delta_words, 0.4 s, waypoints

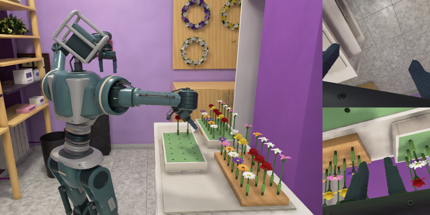R 188 460 1273, 65 76 2, -4 1 100, 26. L -339 174 1526, 0 100 0, -83 0 56, 110. Base. Camera 639, 0 26 96, 100 0 0

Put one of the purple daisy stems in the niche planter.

R right 99 down 53 near 81 tipleft 2 L right 0 B500500500
